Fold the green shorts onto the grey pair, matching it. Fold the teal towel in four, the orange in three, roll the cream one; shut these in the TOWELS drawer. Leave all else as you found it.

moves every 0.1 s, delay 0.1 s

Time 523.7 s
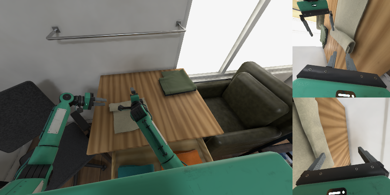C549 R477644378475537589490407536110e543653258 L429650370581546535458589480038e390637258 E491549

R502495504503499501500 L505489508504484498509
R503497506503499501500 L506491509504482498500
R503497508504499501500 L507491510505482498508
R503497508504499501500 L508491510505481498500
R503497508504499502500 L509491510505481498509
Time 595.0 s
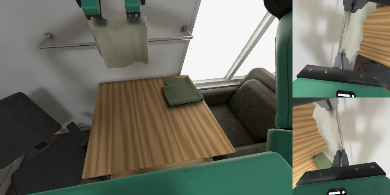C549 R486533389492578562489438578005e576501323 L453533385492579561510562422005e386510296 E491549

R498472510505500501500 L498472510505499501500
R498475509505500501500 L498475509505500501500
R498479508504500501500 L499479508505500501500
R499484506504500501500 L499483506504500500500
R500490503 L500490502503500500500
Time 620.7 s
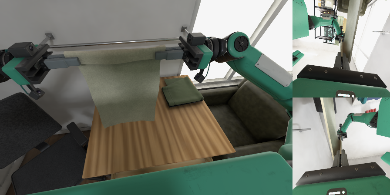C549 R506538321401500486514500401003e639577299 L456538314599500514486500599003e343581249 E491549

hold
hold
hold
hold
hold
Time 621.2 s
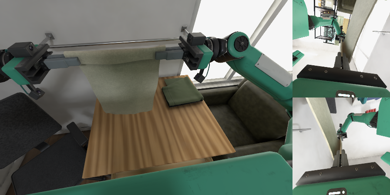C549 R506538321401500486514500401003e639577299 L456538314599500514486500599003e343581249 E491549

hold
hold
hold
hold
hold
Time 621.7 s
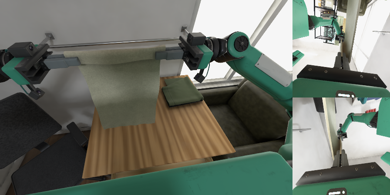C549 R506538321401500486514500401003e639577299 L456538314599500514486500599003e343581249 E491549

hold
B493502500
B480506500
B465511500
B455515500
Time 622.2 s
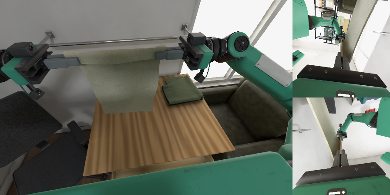C549 R506539321401499486514499401003e639577299 L456538314599500514486501599003e343581248 E491549

B452516500
B455514500
B465511500
B480506500
hold
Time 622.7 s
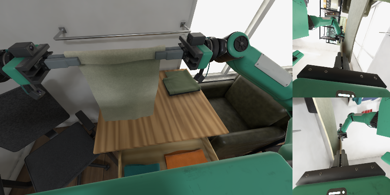C549 R506538322401500486514500401003e639578303 L456538315599500514486500599003e344582252 E491549

hold
hold
hold
hold
hold
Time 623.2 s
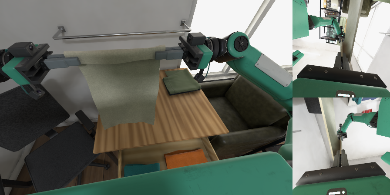C549 R506538321401500486514500401003e639578299 L456538314599500514486500599003e343581249 E491549

hold
hold
hold
hold
hold
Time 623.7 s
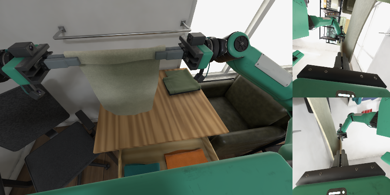C549 R506538321401500486514500401003e639577299 L456538314599500514486500599003e343581249 E491549

hold
hold
R500501499504500501500 L500501499505500500500
R501503498509500502500 L501503498509500501500
R501504498513500502500 L501504498513500502500
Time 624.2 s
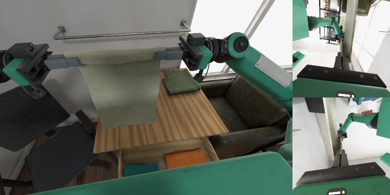C549 R506539321401499486514506401003e639579299 L456539314599500514486494599003e344583249 E491549

R501505498516500502500 L501505498515500502500
R501506498518499503500 L501506497518500503500
R501507498519500503500 L501507497519500503500
R501506498519500503500 L501507498519500503500
R501506497520500503500 L501507498519500503500
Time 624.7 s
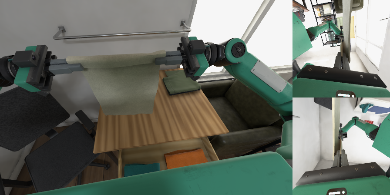C549 R506542321401500486513535407003e637584299 L457542314599500514487465593003e345587249 E491549

R501507498520500503500 L501506497520500503500
R501507498520500503500 L501507497520500503500
R501507498519500503500 L501507498519500503500
R501506498519500503500 L501507498519500503500
R501507498519500503500 L501506498519500503500
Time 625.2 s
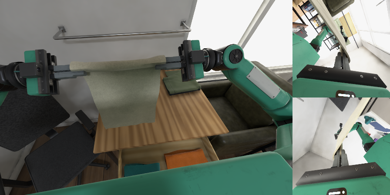C549 R506547320401500486510569428003e635592297 L457547313599500514490432572003e348596249 E491549

R502507498520500503500 L501506497520500503500
R502506498519500503500 L501507497520500503500
R501506497519500502500e496509498 L501507498519500502500
R501507498519500503500e496510497 L501506498519500502500
R501507498520500503500 L500506497519500503500e506512499
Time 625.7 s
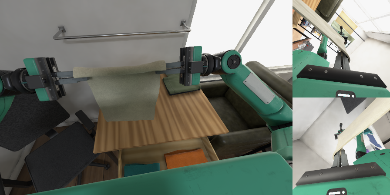C549 R507551320401500486506590457003e633598295 L458551313599500514494410543003e353604249 E491549

R501507498520500503500 L501507497519500503500e506511498
R501506497519500503500 L501507498520500503500e508513499
R501507497519500503500 L501506498520500503500e509515500
R501507498519500503500 L501507498519499503500e510515500
R501506498519500503500 L501506498519499503500
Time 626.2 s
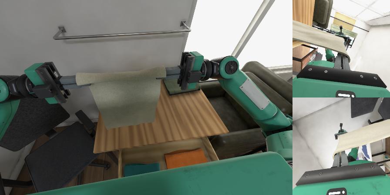C549 R507554319401500486502599488003e631604293 L458554312599500514498401512003e355610248 E491549

R502506498519500503500 L500507498519500503500
R502507498520500503500 L500506497520500503500
R501507498520500503500 L501507498519500503500
R501507498519500503500 L501506498519500503500
R501507498519500503500 L501507498519500503500
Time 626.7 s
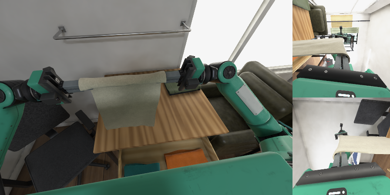C549 R508559319401500486496596527003e627613289 L458558312599500514504404473003e362619247 E491549

R501506498519500503500 L501507497520500503500
R501506498519500502500 L501506497520500503500
R501507498519500502500 L501506498519500503500
R501507498520500503500 L500507498519500503500
R501507498520500503500 L500507498519500503500
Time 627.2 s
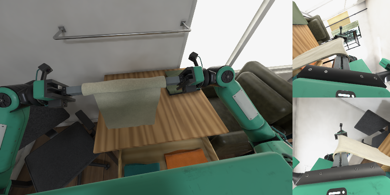C549 R508563318401500486491580559003e623620286 L459563311599500514508420441003e368626246 E491549

R501506498519500503500 L501506497519500503500
R502506498519500503500 L501506497519500503500
R502507498519500503500 L501507498520500503500
R501507498519500503500 L501507498520500503500
R501507498519500503500 L501507498519499503500
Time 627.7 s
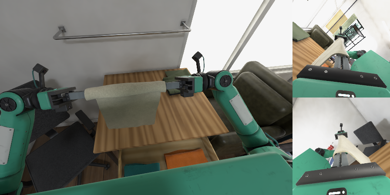C549 R508567318401500486488554583003e618627282 L459567310599500514512446416003e374632244 E491549

R501507498520500503500 L500506498519499503500
R501506497520500503500 L500506497519500503500
R501506498519500503500 L501507498519500503500
R501507498519500503500 L501507498519500503500
R501507498519500503500 L501506498520500503500
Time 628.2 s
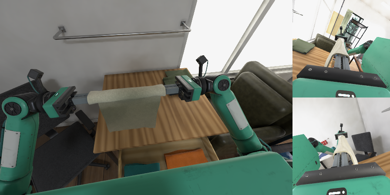C549 R509571317401500486486520597003e614632278 L460571310599500514514479403003e381637242 E491549

R501506498519500502500 L501506497519500503500
R501507498519500502500 L500507498519500503500
R501507498519500503500 L500507498519500503500
R501506498519500503500 L501507498520500503500
R502506498520500503500 L501506497520500503500
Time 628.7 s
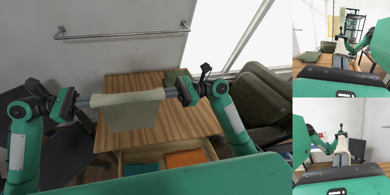C549 R509574317401500486486488598003e610636275 L460574310599500514514512402003e385641241 E491549

R502507497520500503500 L501506497519500503500
R501507497519500503500 L501506498519500503500
R501507498519500503500 L500507498519500503500
R501506499519500503500 L500507498519500503500
R501506498519500503500 L501506498519500503500
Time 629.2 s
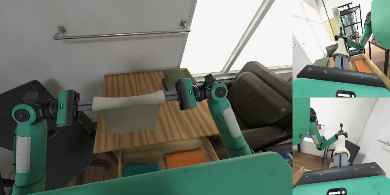C549 R509578316401500486488450586003e605641269 L460578309599500514512550414003e392645238 E491549

R501507497519500503500 L501506498520500503500
R501507498520500503500 L500507498520499503500
R501506498520500503500 L500507498519499502500
R501506498518500502500 L500506498518500503500
R501506498516500502500 L501506498517500503500
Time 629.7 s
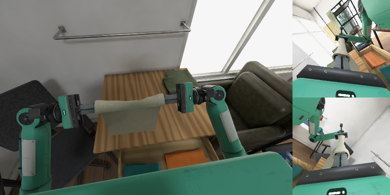C549 R510582316401500486491423563003e601644265 L461582308599500514509577437003e398648235 E491549

R501505498514500502500 L501505498514500502500
R501503498512500502500 L500504498511500501500
L500501498506500501500
R500500499
hold
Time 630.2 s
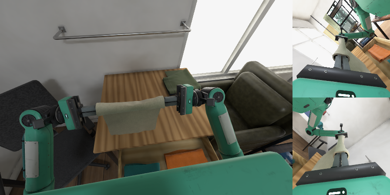C549 R510584315401500486493414550003e599646263 L461584308599500514507586450003e400649234 E491549

hold
R501499499501500500500 L500499499501500500500
hold
hold
hold
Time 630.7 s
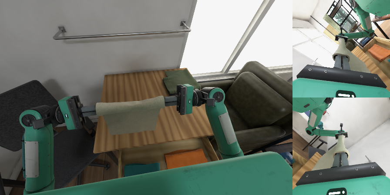C549 R510584315401500486493413549003e599646263 L461584308599500514507587450003e400649234 E491549

hold
hold
hold
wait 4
R500507498503500501500 L499507498503500500500
R500515497506500501500 L499515498506500501500e510505488
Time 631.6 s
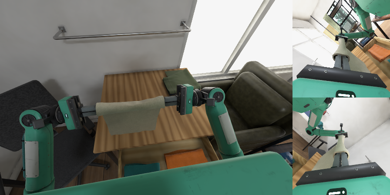C549 R510585315401500486493413548003e599646262 L461585308599500514507587452003e401649233 E491549

R500521496507500501500 L500521497508500501500
R501525497508500501500 L500525497509500502500
R501527497509500502500 L499528497508500502500
R500527498509500501500 L499527499508500501500
R499527505509500501500 L498526505509500501500
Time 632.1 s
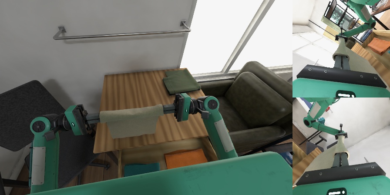C549 R510597314401499486495407536003e597649253 L461598307599500514505593464003e406652225 E491549

R498525512509500501500 L498525512509500502500
R497524518508500501500 L498525518508500502500
R497524521508500501500 L497525521508499501500
R497527521507500501500 L496527521507499501500
R497529520506500501500 L497528521506500501500
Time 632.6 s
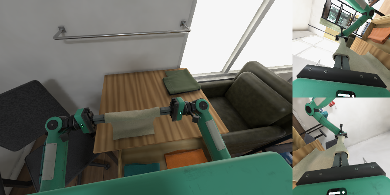C549 R509613324401499485498402521003e591651252 L459613317599499514504598479003e411653225 E491549

R497531521506500500500 L497530522506500502500
R497531523506500500500 L497532522506500502500
R496530523505500501500 L497531522505499501500
R496528522505500500500 L497528522505499501500
R496523521505500498500 L497523522504500504500
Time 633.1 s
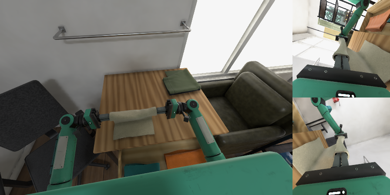C549 R507630336401500485499401511003e586652258 L458630329599499514502599489003e413653232 E491549

R497520521504500496500 L497520521502500506500
R497518521503500494500 L497518521502500506500
R496517520504501494500 L497517520502500506500
R496516520504501494500 L497516520501500507500
R496516520503500494500 L497516521501500507500
